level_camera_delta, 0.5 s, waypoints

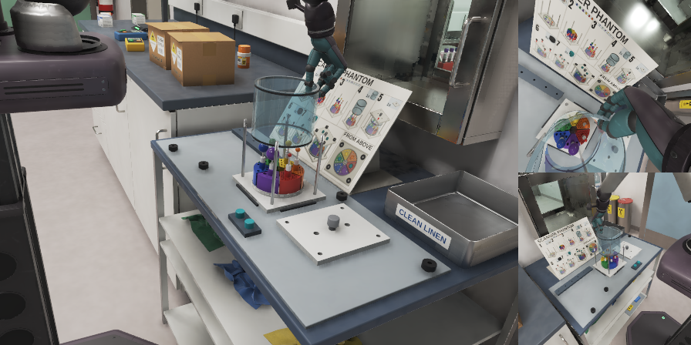R 144 276 1011, -31 94 -16, 82 35 45, 2, tips 15 39 124, 23 56 125, 6 56 126, -10 43 56, -22 42 51. Base. Camera 1317, 3 44 90, 100 -6 0

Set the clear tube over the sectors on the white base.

R501581499500500501498t501519492i498490496m499489495r500500500l501499501 B500500500
